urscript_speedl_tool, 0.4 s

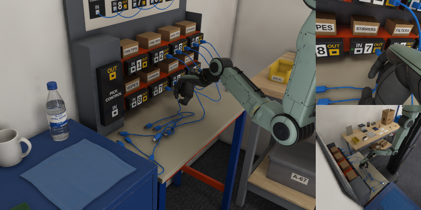R 98 609 1142, -41 91 -9, -29 -3 96, 12, tips 22 34 128, 24 78 131, 8 52 90, -13 48 80. Base. Camera 714, 1 48 88, 100 -2 0

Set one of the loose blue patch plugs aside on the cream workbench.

speedl(in_tool([-0.025, -0.051, 0.006, 0.30, -0.07, -0.63]), a=5)
rq_move(228)
set_thumb([0.000, 0.000, 0.000])
set_index([0.000, 0.000, 0.000])
set_middle([0.000, 0.000, 0.000])
set_ring([0.000, 0.000, 0.000])
set_base([0.000, 0.000, 0.000])
